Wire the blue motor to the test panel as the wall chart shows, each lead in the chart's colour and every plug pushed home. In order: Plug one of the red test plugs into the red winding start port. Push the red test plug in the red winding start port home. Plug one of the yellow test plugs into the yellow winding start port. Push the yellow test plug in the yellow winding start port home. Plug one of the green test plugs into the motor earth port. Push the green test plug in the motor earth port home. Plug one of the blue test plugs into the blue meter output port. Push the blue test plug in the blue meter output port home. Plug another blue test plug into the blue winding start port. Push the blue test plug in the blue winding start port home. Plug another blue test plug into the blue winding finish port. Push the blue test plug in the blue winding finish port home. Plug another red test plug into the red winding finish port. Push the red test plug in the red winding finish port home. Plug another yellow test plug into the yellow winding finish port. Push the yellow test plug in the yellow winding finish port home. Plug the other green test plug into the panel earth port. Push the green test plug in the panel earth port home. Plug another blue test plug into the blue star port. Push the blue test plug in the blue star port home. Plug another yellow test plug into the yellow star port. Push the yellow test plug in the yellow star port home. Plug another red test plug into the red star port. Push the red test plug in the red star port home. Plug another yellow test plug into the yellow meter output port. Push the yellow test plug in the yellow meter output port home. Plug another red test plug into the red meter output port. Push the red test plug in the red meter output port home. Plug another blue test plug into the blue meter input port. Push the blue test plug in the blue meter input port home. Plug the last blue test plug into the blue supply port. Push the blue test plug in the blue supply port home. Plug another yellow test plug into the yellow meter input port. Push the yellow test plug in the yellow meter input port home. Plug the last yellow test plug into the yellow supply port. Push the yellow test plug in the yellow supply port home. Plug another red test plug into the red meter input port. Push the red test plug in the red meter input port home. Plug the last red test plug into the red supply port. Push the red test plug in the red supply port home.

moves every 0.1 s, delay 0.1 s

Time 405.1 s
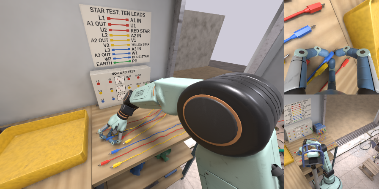C532 R457615324446579472425469558020t500483632i516510632m485510632e533526277 E476530

Rt500505500i495497500m504497500
Rt500504500m504497500
Rt500499500i496497500m499499500
Ri495497499
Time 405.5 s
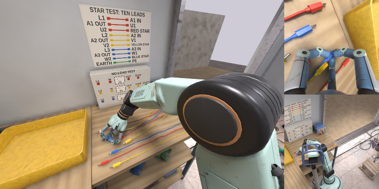C532 R457615324446579472425469558010t500487633i511506633m489509633e533526277 E476530

Ri495497500
Rt500501500i499500499m502497499
Rt500504498i497499497m505496497
Rt500505498i496498497
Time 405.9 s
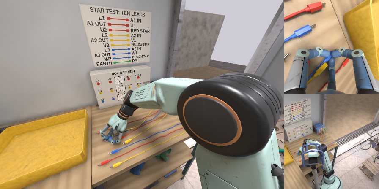C532 R457615325446579472425469558009t500486633i509504633m488508633e533526277 E476530

R500499500
R500494500i498499499m505495496
R503484502t500503498i500500501
R506476503i501501502m504495497
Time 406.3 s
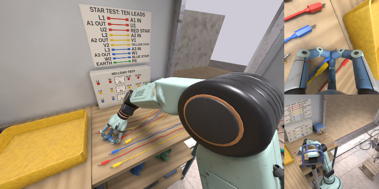C532 R457614324446579472425469558007t500487633i506504631m489508633e533526276 E476530

R506475503
R505479502
R503488502
hold
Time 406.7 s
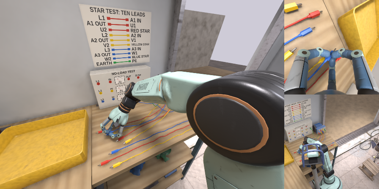C532 R459604325446579472425469558007t500487633i507504632m489508633e535524273 E476530

hold
hold
R504498507500505500500
R509496515500511501500
